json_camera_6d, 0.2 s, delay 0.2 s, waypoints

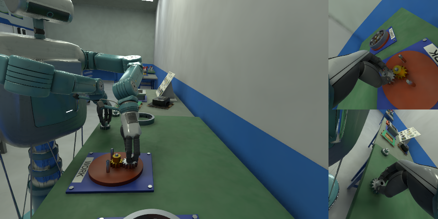R -298 64 873, -7 96 27, 23 -25 94, 15, tips 15 32 123, 23 61 125, 7 63 124. L -109 147 552, -5 97 25, -45 -25 86, 14, tips 15 -32 124, 24 -61 126, 6 -61 125. Base. Camera 1231, 7 -96 -27
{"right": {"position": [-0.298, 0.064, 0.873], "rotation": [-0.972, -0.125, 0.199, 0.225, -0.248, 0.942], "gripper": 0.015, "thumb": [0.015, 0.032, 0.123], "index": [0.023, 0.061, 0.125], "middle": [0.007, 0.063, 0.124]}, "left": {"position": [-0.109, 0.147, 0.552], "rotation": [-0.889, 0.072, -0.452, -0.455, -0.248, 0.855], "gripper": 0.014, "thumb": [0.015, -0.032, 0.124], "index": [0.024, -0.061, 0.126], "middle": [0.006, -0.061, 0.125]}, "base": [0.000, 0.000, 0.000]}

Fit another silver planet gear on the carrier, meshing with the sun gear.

{"right": {"position": [-0.298, 0.064, 0.873], "rotation": [-0.969, -0.134, 0.210, 0.238, -0.248, 0.939], "gripper": 0.001, "thumb": [0.018, 0.057, 0.113], "index": [0.022, 0.049, 0.121], "middle": [0.006, 0.050, 0.119]}, "left": {"position": [-0.109, 0.148, 0.553], "rotation": [-0.889, 0.072, -0.452, -0.454, -0.248, 0.855], "gripper": 0.018, "thumb": [0.015, -0.030, 0.124], "index": [0.024, -0.064, 0.126], "middle": [0.006, -0.063, 0.125]}, "base": [0.000, 0.000, 0.000]}
